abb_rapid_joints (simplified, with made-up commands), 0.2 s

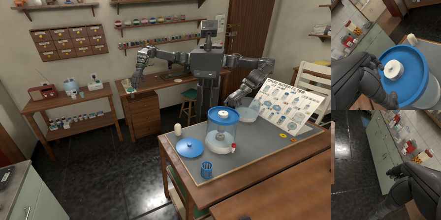R joints 125 57 -118 84 -88 60 -153, 611 -355 1133, 1 0 -100, 100 0 1, 81, tips 13 -10 103, 18 89 104, 3 90 105, -11 90 102, -24 88 86. L joints 101 50 -97 70 121 -65 -44, 612 264 1059, 0 -1 -100, -52 85 0, 35, tips 13 -6 96, 13 -70 94, 5 -37 62, -9 -34 55, -18 -33 50. Torso joints 723. Base. Camera 1527 265 1570, -77 -37 -52, -39 92 -7
T_ROB_R: MoveAbsJ [125.2,57.5,-118.0,84.3,-88.3,59.9,-153.3], v10, fine, tool0;
T_ROB_R: g_MoveTo 80.6;
T_ROB_R: Set_thumb [12.5,-10.4,103.3];
T_ROB_R: Set_index [17.7,89.0,104.3];
T_ROB_R: Set_middle [3.3,89.6,105.3];
T_ROB_R: Set_ring [-10.5,89.9,102.2];
T_ROB_R: Set_little [-23.7,87.8,85.8];
T_ROB_L: MoveAbsJ [100.5,50.1,-97.5,70.3,121.1,-64.5,-43.9], v10, fine, tool0;
T_ROB_L: g_MoveTo 34.6;
T_ROB_L: Set_thumb [13.1,-6.4,96.0];
T_ROB_L: Set_index [12.8,-70.4,94.2];
T_ROB_L: Set_middle [5.2,-36.7,62.3];
T_ROB_L: Set_ring [-8.7,-33.8,55.3];
T_ROB_L: Set_little [-18.3,-33.0,49.6];
Set_torso [723.1];
Set_base [0.0,0.0,0.0];

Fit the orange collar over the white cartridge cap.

T_ROB_R: MoveAbsJ [125.2,57.4,-117.9,84.2,-88.2,60.0,-153.4], v10, fine, tool0;
T_ROB_L: MoveAbsJ [102.9,61.5,-101.5,78.6,117.8,-60.1,-37.4], v300, fine, tool0;
T_ROB_L: g_MoveTo 29.5;
T_ROB_L: Set_thumb [13.1,-10.4,91.0];
T_ROB_L: Set_index [12.8,-67.4,91.2];
T_ROB_L: Set_middle [5.1,-36.3,62.0];
T_ROB_L: Set_ring [-8.8,-33.9,54.9];
T_ROB_L: Set_little [-17.6,-33.3,48.9];
Set_torso [722.2];
